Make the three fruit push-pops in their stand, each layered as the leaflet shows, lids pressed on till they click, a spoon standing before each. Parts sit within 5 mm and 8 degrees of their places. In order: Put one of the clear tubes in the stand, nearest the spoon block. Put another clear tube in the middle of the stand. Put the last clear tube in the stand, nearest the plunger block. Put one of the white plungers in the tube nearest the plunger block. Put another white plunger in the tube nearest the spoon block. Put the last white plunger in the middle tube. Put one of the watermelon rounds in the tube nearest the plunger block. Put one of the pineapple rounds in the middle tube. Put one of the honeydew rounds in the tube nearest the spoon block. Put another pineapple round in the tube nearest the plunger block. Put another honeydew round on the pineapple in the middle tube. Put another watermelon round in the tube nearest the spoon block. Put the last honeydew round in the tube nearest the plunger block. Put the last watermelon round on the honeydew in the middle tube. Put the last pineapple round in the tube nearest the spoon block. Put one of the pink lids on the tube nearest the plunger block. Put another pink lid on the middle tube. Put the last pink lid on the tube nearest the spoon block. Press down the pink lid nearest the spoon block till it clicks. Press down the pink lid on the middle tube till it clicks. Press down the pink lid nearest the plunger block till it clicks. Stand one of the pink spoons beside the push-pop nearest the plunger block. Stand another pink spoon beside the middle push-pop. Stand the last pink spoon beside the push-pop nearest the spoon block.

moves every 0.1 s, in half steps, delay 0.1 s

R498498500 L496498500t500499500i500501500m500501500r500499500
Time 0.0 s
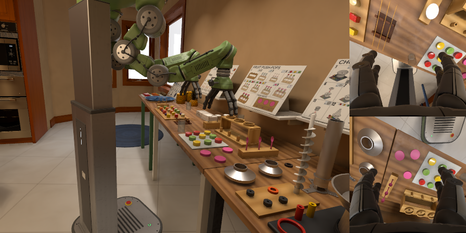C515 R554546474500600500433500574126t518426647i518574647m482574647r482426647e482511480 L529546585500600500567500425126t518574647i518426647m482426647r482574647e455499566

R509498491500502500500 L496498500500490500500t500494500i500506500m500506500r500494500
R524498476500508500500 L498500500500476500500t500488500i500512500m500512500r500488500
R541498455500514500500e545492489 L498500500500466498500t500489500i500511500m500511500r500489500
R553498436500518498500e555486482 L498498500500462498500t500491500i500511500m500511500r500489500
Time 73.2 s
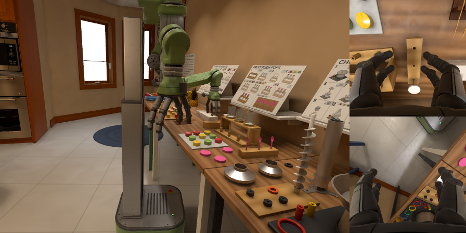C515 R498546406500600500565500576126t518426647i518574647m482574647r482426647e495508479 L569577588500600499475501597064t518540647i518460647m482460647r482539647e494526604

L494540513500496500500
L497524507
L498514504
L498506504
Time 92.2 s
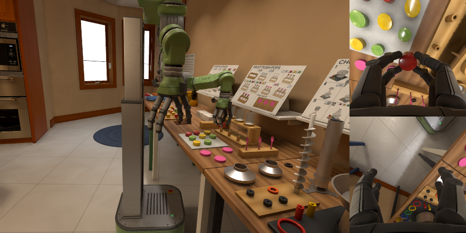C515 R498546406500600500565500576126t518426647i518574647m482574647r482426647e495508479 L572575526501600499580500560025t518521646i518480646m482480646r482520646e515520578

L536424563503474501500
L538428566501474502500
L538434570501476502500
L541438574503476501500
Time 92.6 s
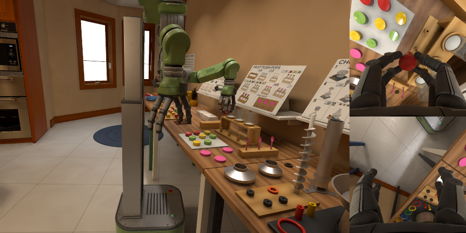C515 R499546406500600500565500576126t518426647i518574647m482574647r482426647e495508479 L580558539500600499568500574025t518521646i518480646m482481646r482520646e519514582

L543446577503476501500
L545456580500480500500
L543480577500482500500
L537504569503484501500
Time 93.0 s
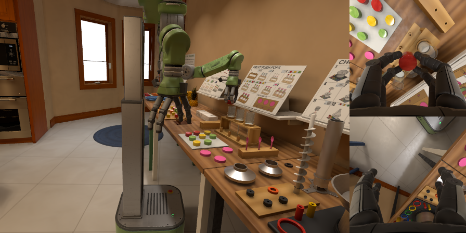C515 R499546406500600500565500576126t518426647i518574647m482574647r482426647e495508479 L590547555500600499554501584025t518521646i518480646m482481646r482520646e524508587

L526518547503490501500
L515520526502494499500
L505516511
L499512506499498498500
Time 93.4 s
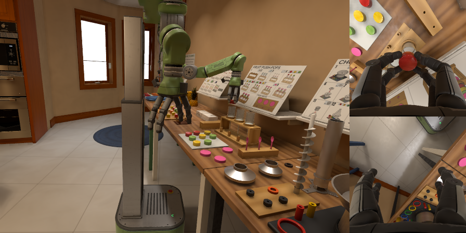C515 R499546406500600500565500576126t518426647i518574647m482574647r482426647e495508479 L596550566500600500547500588025t518521646i518480646m482481646r482520646e527509591

hold
hold
hold
hold
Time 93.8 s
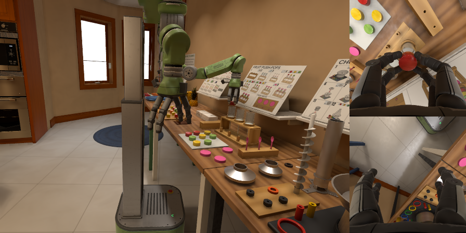C515 R498546406500600500565500576126t518426647i518574647m482574647r482426647e495508479 L596551566500600500546500589025t518521646i518480646m482481646r482520646e527510591

L498510504
L498522504
L497522502
L498512501i500503499m500503499r500497499
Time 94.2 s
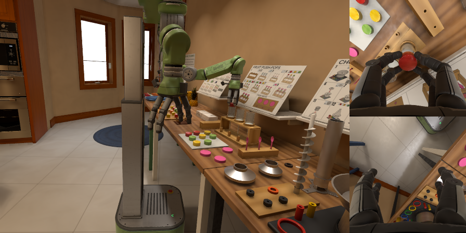C515 R499546406500600500565500576126t518426647i518574647m482574647r482426647e495508479 L596555566500600500546500589025t518521646i518480646m482481646r482520646e526512591

Lt500499500i500501500m500501500r500499500
L498500501t500501500i500499500m500499500r500501500
Lt500502500i500499500r500501500
Lt500502500i500498500m500498500r500502500
Lt500503500i500497500m500497500r500502500
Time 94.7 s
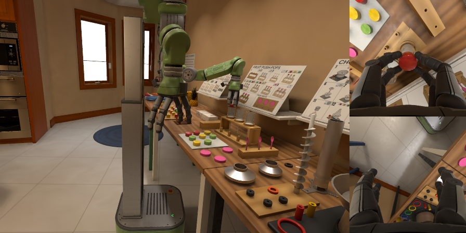C515 R499546406500600500565500576126t518426647i518574647m482574647r482426647e495508479 L597556566500600500546500589027t518522646i518479646m482479646r482521646e526513591

Lt500505500i500494500m500494500r500505500
Li500494500m500494500r500505500
Lr500505500
hold
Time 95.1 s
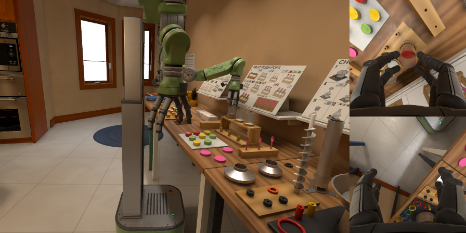C515 R499546406500600500565500576126t518426647i518574647m482574647r482426647e495508479 L597556566500600500546500589037t518527646i518474646m482474646r482525646e526513591

hold
Lt500501501m500499501
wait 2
L486478497t500501500i500498501m500499500r500502501
L470462491
L444472479500502500500i500498500m500499500
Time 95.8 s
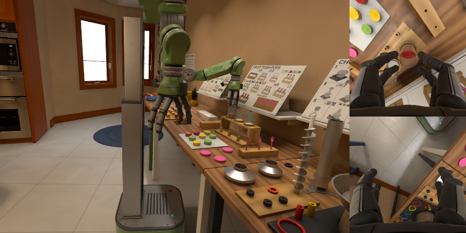C515 R499546406500600500565500576126t518426647i518574647m482574647r482426647e495508479 L596554566500600500546500589041t518529647i518472646m482471647r482529646e525512591

L420494468501504502500
L413522466501504502500
L416546466500504500500
L423564469500506500500
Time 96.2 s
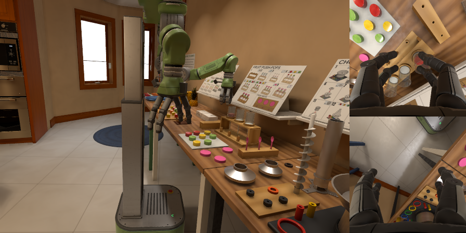C515 R498546406500600500565500576126t518426647i518574647m482574647r482426647e495508479 L581553559501600500548500588044t518530647i518470647m482471647r482530647e515514592

L429572472
L435578473499504503500
L440582477499506503500
L450582482
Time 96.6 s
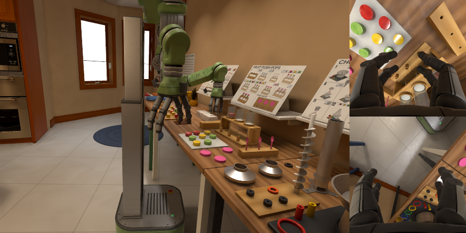C515 R499546406500600500565500576126t518426647i518574647m482574647r482426647e495508479 L565568553500600501551499586044t518530647i518470646m482471647r482530647e503524594

L462576486497504499500
L478560493
L489540498
L494524502
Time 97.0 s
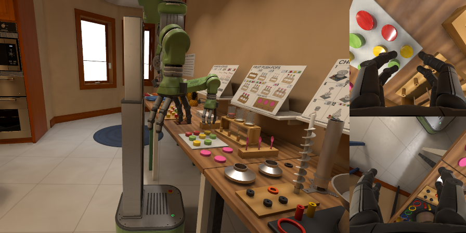C515 R498546406500600500565500576126t518426647i518574647m482574647r482426647e495508479 L557584549500600500554500584044t518530647i518470646m482471647r482530647e497531597

L497514502
L498506501500500500500
hold
hold
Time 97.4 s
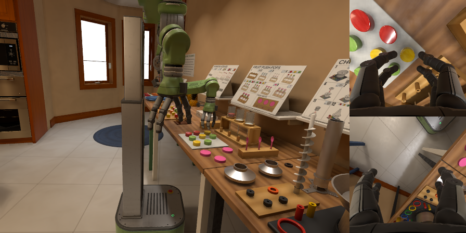C515 R499546406500600500565500576126t518426647i518574647m482574647r482426647e495508479 L557588549500600500554500584044t518530647i518470646m482471647r482530647e497532597

hold
hold
L498516501
L498532501
L498538501
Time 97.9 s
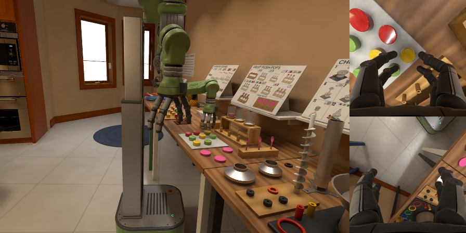C515 R498546406500600500565500576126t518426647i518574647m482574647r482426647e495508479 L557591549500600500554500584044t518530647i518470646m482471647r482530647e497532597

L498536501t500498500i500503500m500502500r500497500
L499526503t500496499i500504499m500505499r500495499
L499516503t500494499i500507499m500508498r500492498
Lt500499500i500501500m500501500r500499500
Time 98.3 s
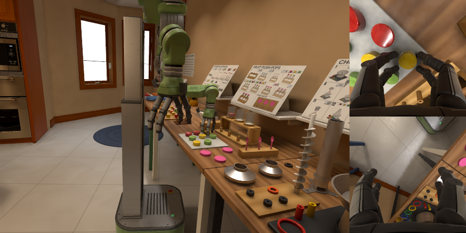C515 R499546406500600500565500576126t518426647i518574647m482574647r482426647e495508479 L557597549500600500554500584038t518527646i518473646m482474646r482527647e497533597

Lt500502501m500497501r500502501
Lr500503501
Lt500495500i500505500m500504500r500495500
Li500510501m500508500
